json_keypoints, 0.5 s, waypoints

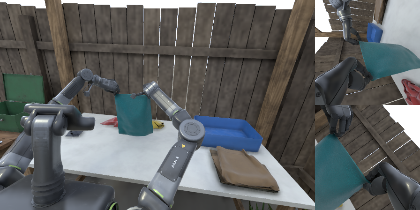R 749 -121 362, 64 -1 -76, 70 42 58, 0, tips 14 39 124, 22 50 126, 3 48 126, -13 47 122, -28 49 109. L 750 109 363, 74 -1 -67, -5 100 -7, 0, tips 10 -45 122, 22 -44 124, 6 -56 128, -12 -47 121, -27 -49 110. Base. Camera -146 -290 641, 93 11 -35, 13 -99 4
{"right": {"points": [671.2, -120.3, 453.9, 741.6, -125.5, 356.3, 755.5, -117.1, 367.9], "thumb": [14.0, 39.5, 124.1], "index": [21.9, 50.5, 125.7], "middle": [2.6, 47.8, 125.6], "ring": [-12.5, 47.3, 121.8], "little": [-27.6, 48.9, 109.0]}, "left": {"points": [660.7, 110.5, 442.8, 749.6, 119.1, 362.0, 750.5, 99.2, 363.4], "thumb": [10.5, -44.6, 122.1], "index": [21.6, -44.1, 123.5], "middle": [5.7, -56.2, 128.4], "ring": [-12.3, -47.0, 121.4], "little": [-27.2, -49.0, 109.5]}, "base": [0.0, 0.0, 0.000]}

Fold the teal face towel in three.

{"right": {"points": [666.4, -118.9, 414.6, 739.9, -123.9, 319.3, 753.4, -115.3, 331.4], "thumb": [19.9, 73.8, 105.0], "index": [18.1, 28.1, 114.6], "middle": [5.0, 37.3, 119.8], "little": [-27.5, 49.7, 109.0]}, "left": {"points": [664.5, 108.1, 411.8, 748.1, 117.4, 325.6, 749.0, 97.3, 326.7], "thumb": [18.2, -66.7, 111.3], "index": [18.5, -31.4, 116.6], "middle": [4.9, -40.6, 120.6], "ring": [-12.3, -46.9, 121.4], "little": [-27.1, -48.9, 109.5]}, "base": [0.1, 0.2, 0.000]}
